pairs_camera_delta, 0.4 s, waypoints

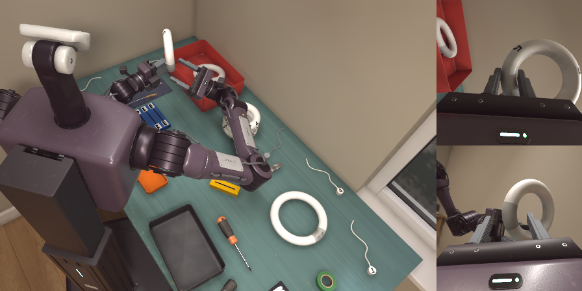R -145 -266 1224, -85 -43 -32, 37 -90 24, 65. L -183 -306 1279, 73 -58 36, 6 -47 -88, 31. Base. Camera 1134, 8 -58 -81

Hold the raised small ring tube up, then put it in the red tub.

R: position x=-18 y=-10 z=-7 rotation rx=-0.7 ry=+0.5 rz=+0.2 | L: position x=+0 y=+0 z=+0 grip=-31 | base forward=+0 left=+0 turn_left=+0.0
